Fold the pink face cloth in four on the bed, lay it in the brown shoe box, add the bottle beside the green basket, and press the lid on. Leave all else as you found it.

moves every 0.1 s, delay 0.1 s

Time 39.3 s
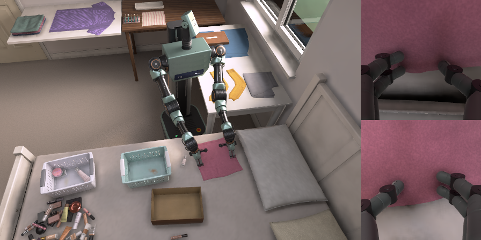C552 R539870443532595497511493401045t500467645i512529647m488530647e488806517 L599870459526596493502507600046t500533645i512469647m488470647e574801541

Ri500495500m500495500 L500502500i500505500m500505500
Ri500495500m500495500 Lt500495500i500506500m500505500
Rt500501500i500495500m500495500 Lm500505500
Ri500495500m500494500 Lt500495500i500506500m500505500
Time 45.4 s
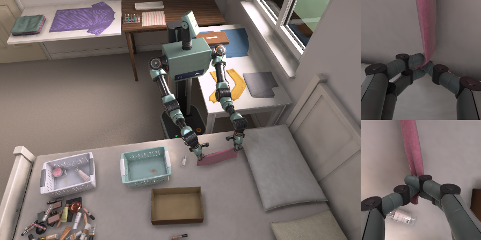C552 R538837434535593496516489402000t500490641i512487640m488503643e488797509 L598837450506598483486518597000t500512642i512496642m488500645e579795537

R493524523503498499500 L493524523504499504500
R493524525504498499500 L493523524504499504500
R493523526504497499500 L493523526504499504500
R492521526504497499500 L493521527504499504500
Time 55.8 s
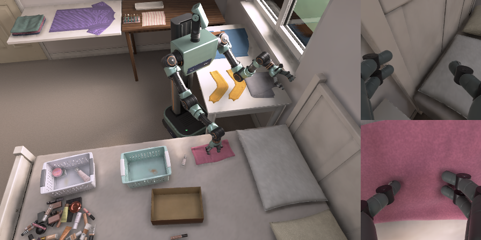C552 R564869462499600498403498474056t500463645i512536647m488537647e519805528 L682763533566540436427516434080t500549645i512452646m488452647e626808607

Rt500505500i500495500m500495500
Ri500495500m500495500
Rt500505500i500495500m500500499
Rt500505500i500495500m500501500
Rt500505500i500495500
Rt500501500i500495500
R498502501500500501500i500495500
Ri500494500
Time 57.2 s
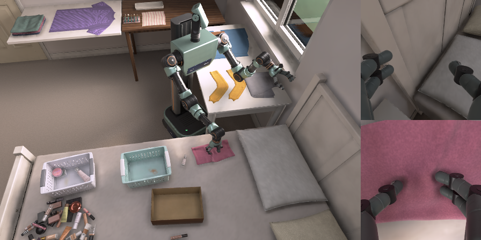C552 R565869462498600498403498474049t500466646i512527647m488535646e519804528 L682763533566539436427516434080t500549645i512452646m488452647e626808607

Ri500495500
Ri500494500
Ri500494499
Ri500493499
Rt500501500i500493499
hold
Ri500494499
Ri500494499
Ri500494499
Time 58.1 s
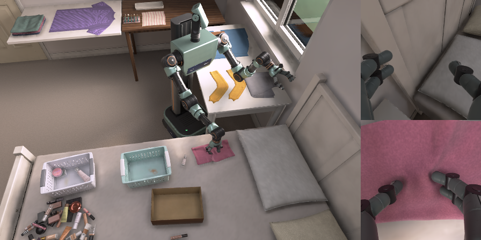C552 R564869462498600498403498474046t500465646i512522647m488535646e519805528 L682763533566539436427516434080t500549645i512452646m488452647e626808607

Ri500494500
Ri500494500
Ri500493499
Rt500514497i500488496m500490499
Rt500528491i500479491m500479495
Rt500537484i500472486m500471491
Rt500529486i500476489m500475492
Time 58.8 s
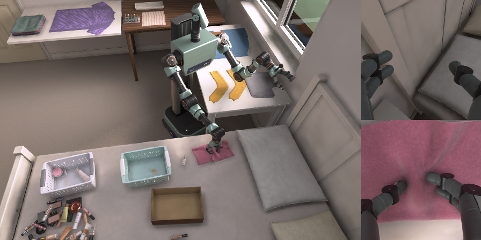C552 R564870462498600498403498474025t500477643i512512644m488527645e519805528 L682763533566540436427516434080t500549645i512452646m488452647e626808607

Rt500520491i500480492m500483495
Rt500520491i500478492
Rt500521490i500477490m500488496
Rt500522489i500476489m500487495
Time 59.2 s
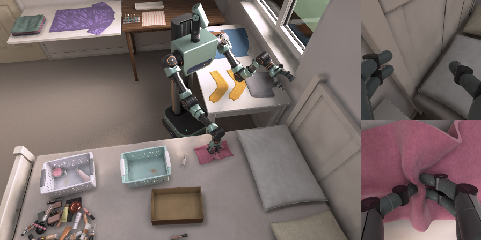C552 R564870462498600498403498474003t500488640i512506643m488510642e519805528 L682763533566539436427516434080t500549645i512452646m488452647e626808607

Rt500523487i500475488m500486494
Rt500524487
Ri500475487m500486494
Rt500525486i500474486m500486493
Rm500485493
hold
Rt500526485
Ri500473486
hold
Rm500485492
Ri500473485
Rm500484492
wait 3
R505491502
R511480504500500499500
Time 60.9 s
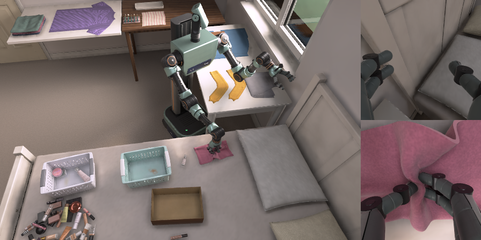C552 R564870462498600498403498474001t500488642i512505646m488509643e519805528 L682763533566539436427516434080t500549645i512452646m488452647e626808607

R518467504
R520460505500500499500t500527484
R522456505
R521457505500500499500
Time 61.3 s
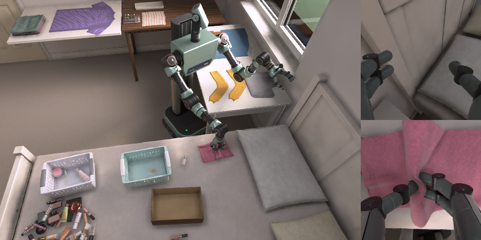C552 R571859464499600498403499474001t500488642i512505646m488508643e523802528 L682763533566540436427516434080t500549645i512452646m488452647e626808607

R522457505i500473485
R521458505
R521458505500500499500
R520460505
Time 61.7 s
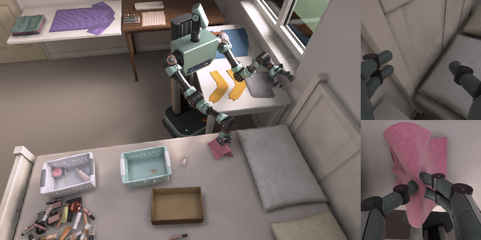C552 R580842465500600498403500474001t500488642i512505646m488508643e529795527 L682763533566540436427516434080t500549645i512452646m488452647e626808607

R516468504
R511477503
R505487502
R501494501
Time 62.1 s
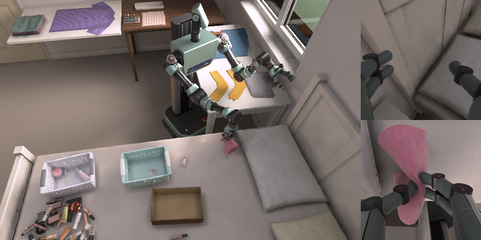C552 R587829467501600498403500474001t500488642i512504646m488508643e534787526 L682763533566540436427516434080t500549645i512452646m488452647e626808607

hold
hold
hold
hold
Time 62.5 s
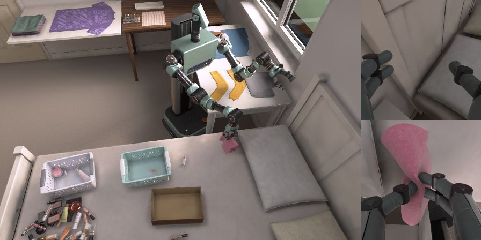C552 R588827467501600498403500475001t500488642i512504646m488508643e535786526 L682763533566540436427516434080t500549645i512452646m488452647e626808607

R498500501
hold
hold
hold
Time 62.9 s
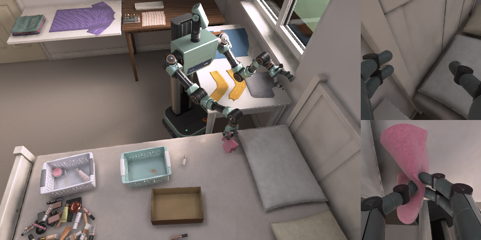C552 R587828467501600498403500474001t500488643i512504646m488508643e535786526 L682763533566540436427516434080t500549645i512452646m488452647e626808607

hold
hold
hold
hold
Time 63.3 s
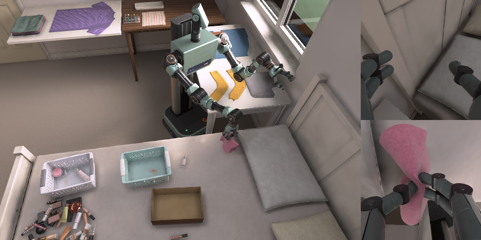C552 R587828467501600498403500475001t500488643i512505646m488508643e535786526 L682763533566540436427516434080t500549645i512452646m488452647e626808607

hold
hold
hold
hold
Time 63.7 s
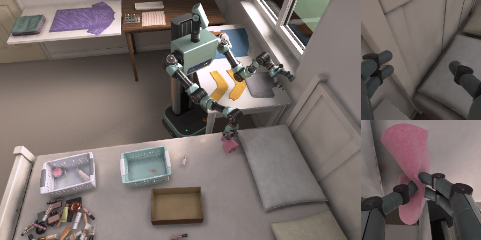C552 R587828467501600498403500475001t500488643i512504646m488508643e535786526 L682763533566540436427516434080t500549645i512452646m488452647e626808607

hold
hold
hold
hold
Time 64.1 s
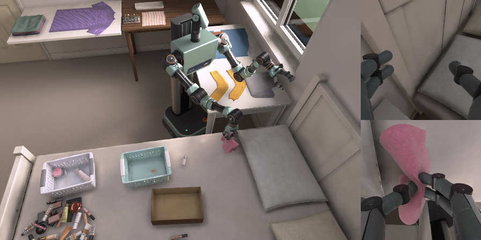C552 R588828467501600498403500475001t500488643i512504646m488508643e535786526 L682763533566540436427516434080t500549645i512452646m488452647e626808607

hold
hold
hold
R492507499
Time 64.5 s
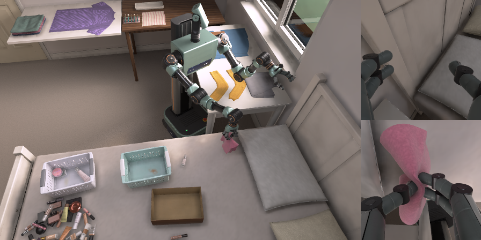C552 R588828467501600498403500474001t500488643i512504646m488508643e535786526 L682763533566540436427516434080t500549645i512452646m488452647e626808607

R486516497
R480523496
R478524495
R477525495
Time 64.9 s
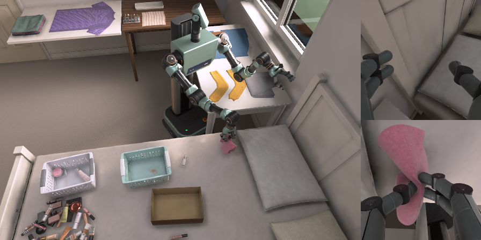C552 R583833466501600498403500475001t500488643i512504646m488508643e532791526 L682763533566540436427516434080t500549645i512452646m488452647e626808607

R477525495
R477524495
R476523494
R473523494
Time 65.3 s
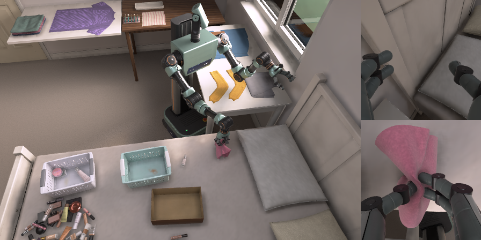C552 R574844463501600498403500474001t500488643i512504646m488508643e525798527 L682763533566540436427516434080t500549645i512452646m488452647e626808607

R473522494
R472521494
R471519493
R471518493
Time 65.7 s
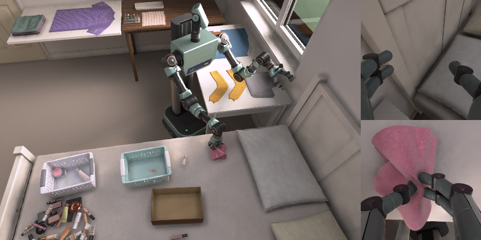C552 R563853461501600498403500475001t500488643i512504646m488508643e518804527 L682763533566540436427516434080t500549645i512452646m488452647e626808607

R471518493
R476514495
R481511496
R489506498
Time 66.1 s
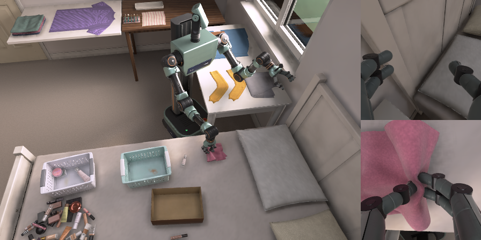C552 R552861458501600498403500474001t500488643i512504646m488508643e510809526 L682763533566540436427516434080t500549645i512452646m488452647e626808607

hold
hold
hold
hold
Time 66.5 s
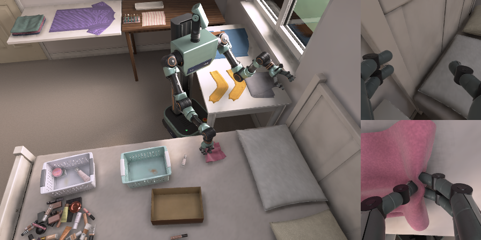C552 R550863457501600498403500474001t500488643i512505646m488508643e508809526 L682763533566540436427516434080t500549645i512452646m488452647e626808607

hold
R501498500
hold
R500498501
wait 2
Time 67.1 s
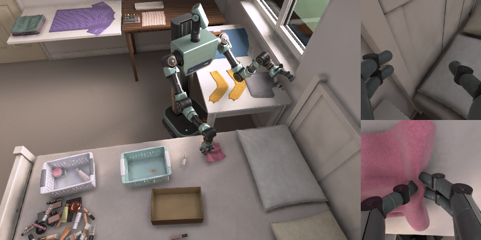C552 R550862457501600498403500474001t500488643i512504646m488508643e508809526 L682763533566540436427516434080t500549645i512452646m488452647e626808607

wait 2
Rt500526485i500474486m500486493
Rt500512494i500490494m500498498
Rt500486502i500519501m500520503
Rt500470503i500535501m500533503
Rt500466503i500534501m500533503
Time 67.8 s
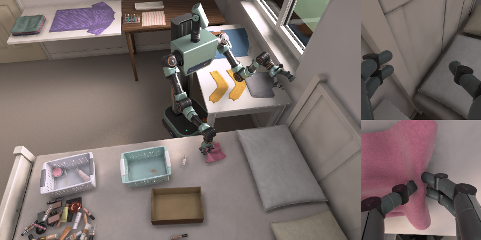C552 R550862457501600498403500474016t500483643i512513646m488518645e508809526 L682763533566540436427516434080t500549645i512452646m488452647e626808607

Rt500478501i500525499m500520501
Rt500492500i500511499m500507500
hold
Rt500501500
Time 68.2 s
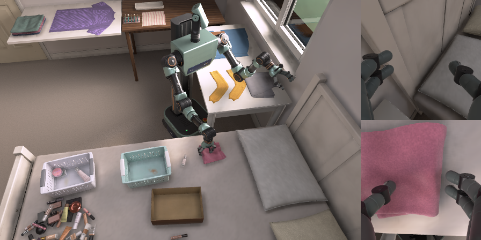C552 R550862457501600498403500474071t500455646i512543647m488543647e508809526 L682763533566540436427516434080t500549645i512452646m488452647e626808607

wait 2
R496492500
R493484499
R491478498
R490477498
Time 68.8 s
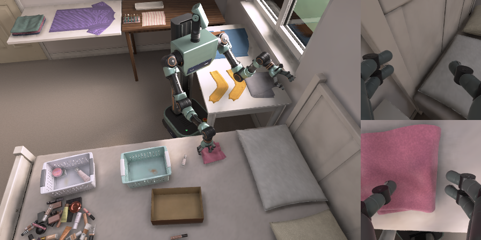C552 R549859457501600498403500475070t500456646i512543647m488543647e507809526 L682763533566540436427516434080t500549645i512452646m488452647e626808607

R491479498
R493484499
R496491500
hold
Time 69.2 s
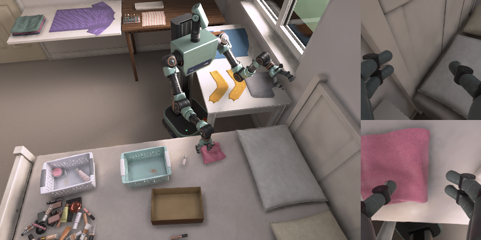C552 R545851456501600498403500474070t500456646i512543647m488543647e505809524 L682763533566539436427516434080t500549645i512452646m488452647e626808607

hold
hold
R499508502499500497500t500505500i500495500m500495500
R498517503498500495500
R496523503498500495500t500505500i500495500m500495500
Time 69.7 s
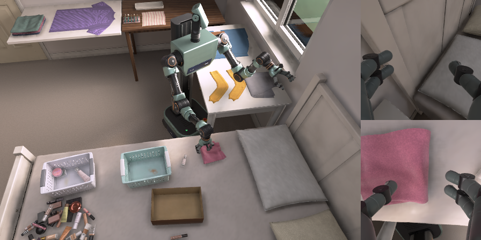C552 R545854456503600497403502474066t500458646i512541647m488541647e504809525 L682763533566540436427516434080t500549645i512452646m488452647e626808607

R497523502t500505500i500495500m500495500
R498523501499500498500t500509498i500493499m500493499
R498522501t500502500i500498500m500498500
R498519500
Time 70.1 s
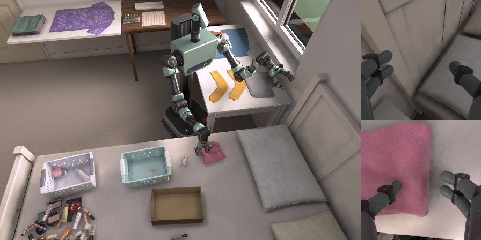C552 R545863456507600496404506474051t500466645i512534646m488534647e501813527 L682763533566540436427516434080t500549645i512452646m488452647e626808607

R498515500m500501500
R499509501
hold
hold
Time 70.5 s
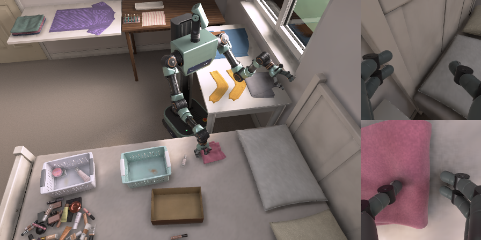C552 R544869456508600495404506474053t500464646i512535647m488535647e500814528 L682763533566539436427516434080t500549645i512452646m488452647e626808607

Rt500499500
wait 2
R500500501t500505500i500495500m500495500
R502500501
Rt500505500i500495500m500495500
R502500502t500505500i500495500m500495500
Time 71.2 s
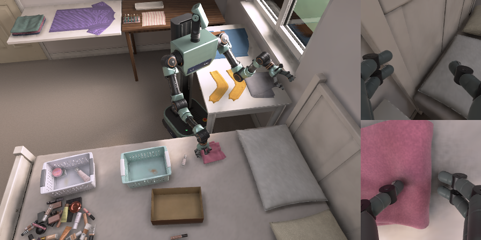C552 R545869456508600495404506474047t500468645i512531647m488531647e500814528 L682763533566540436427516434080t500549645i512452646m488452647e626808607

R502500502t500505500i500495500m500495500
Rt500505500i500495500m500495500
R501500501t500505500i500495500m500495500
R501500501t500505500i500495500m500495500
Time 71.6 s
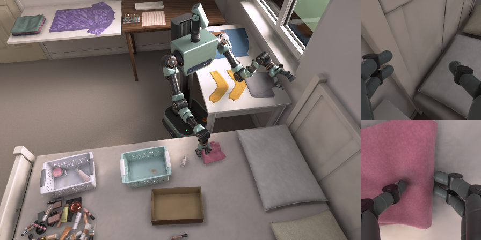C552 R546869457508600495404506474037t500472646i512526647m488526647e501814528 L682763533566540436427516434080t500549645i512452646m488452647e626808607

R502500501t500505500i500495500m500495500
R501500501t500505500i500495500m500495500
R501500502t500506500i500495500m500495500
R501500502t500506500i500495500m500495500
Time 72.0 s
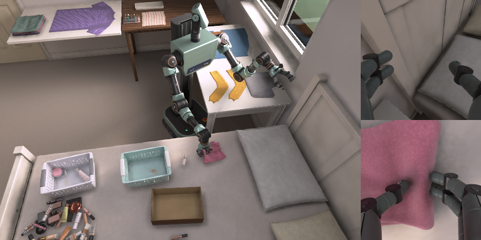C552 R547868457508600495404506474027t500476646i512520647m488520647e502814528 L682763533566539436427516434080t500549645i512452646m488452647e626808607

R502500501t500506500i500495500m500495500
R502500501t500506499i500495500m500495500
Rt500507499i500495500m500495500
R501501501i500494500m500494500
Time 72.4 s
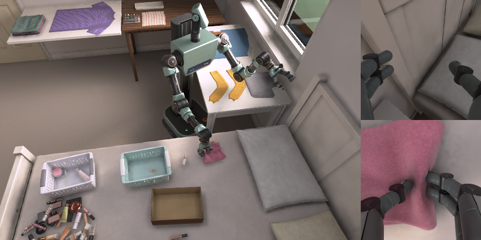C552 R548868457508600495404506474017t500481646i512515647m488515647e503813529 L682763533566539436427516434080t500549645i512452646m488452647e626808607

R502501501t500503500i500494500m500494500
R502500502t500500499i500494499m500494499
Ri500493499m500493499
Ri500493499m500493499
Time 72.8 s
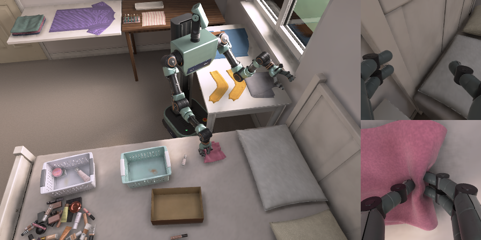C552 R549868457508600495404506474011t500482646i512510647m488510647e504813529 L682763533566539436427516434080t500549645i512452646m488452647e626808607

Rm500494499
Rt500499500i500494499m500493499
Ri500493499m500493499
Rm500493499
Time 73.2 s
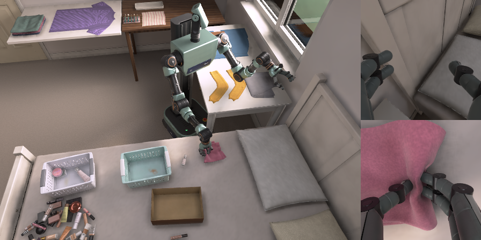C552 R548868457507600495403506474009t500480645i512506647m488506648e504813529 L682763533566539436427516434080t500549645i512452646m488452647e626808607

R501499501t500509497i500493496m500492496
R501490500499500499500t500523491i500484491m500483491
R501479499498500498500t500534482i500475485m500475484
R501466497496500497500t500534480i500474484m500474483
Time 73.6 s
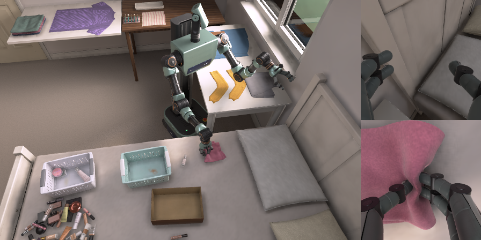C552 R549866457508599494404507474005t500482645i512503646m488504647e504813529 L682763533566540436427516434080t500549645i512452646m488452647e626808607

R501460496496500496500
R501457495496500496500m500474484
R501457495496500496500t500532481
R502458493496500496500
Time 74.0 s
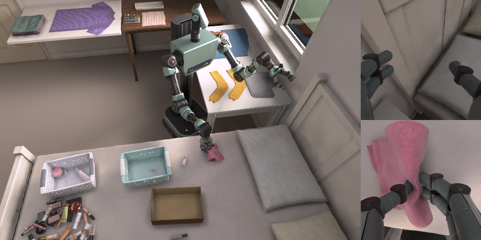C552 R550850455513598489404510474003t500483644i512503646m488503646e502813528 L682763533566539436427516434080t500549645i512452646m488452647e626808607

R503457491496500496500
R504456488497500497500
R505454485
R507453482
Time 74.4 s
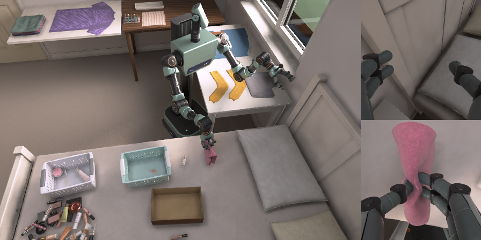C552 R551833451518597484405513473003t500483644i512503646m488503646e503809524 L682763533566539436427516434080t500549645i512452646m488452647e626808607

R509450478
R509449476
R510449475
R509453477501500500500
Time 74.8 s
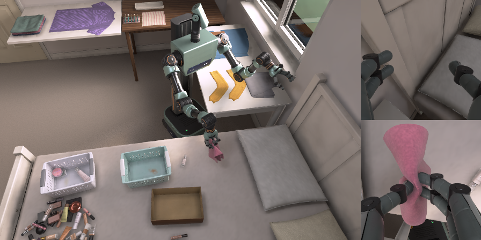C552 R555813441518597484405513473003t500483644i512503646m488503646e509795514 L682763533566540436427516434080t500549645i512452646m488452647e626808607

R509458479
R506467484
R504476489
R502488495
